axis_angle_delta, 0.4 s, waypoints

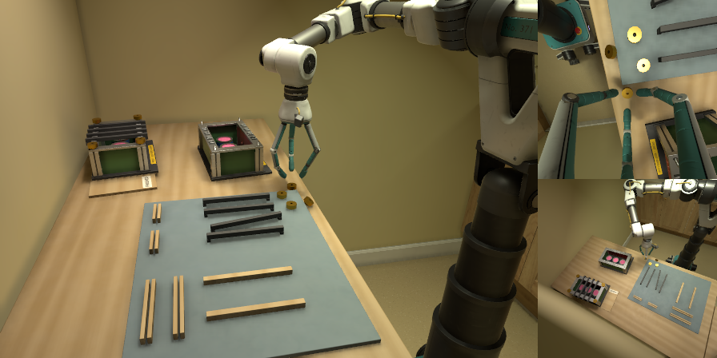R 337 -374 54, 0 0 -100, 72 -69 1, 40, tips 0 -26 199, 23 13 200, -23 13 199. Base. Camera 683 558 521, -26 -86 -44, -96 28 1

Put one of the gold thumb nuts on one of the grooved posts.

position: 0.0 -0.1 -2.2; gripper: 4.0; thumb: 0.0 -0.1 0.1; index: 0.0 0.0 0.0; middle: 0.0 0.0 0.0
base: 0.0 0.0 0.0
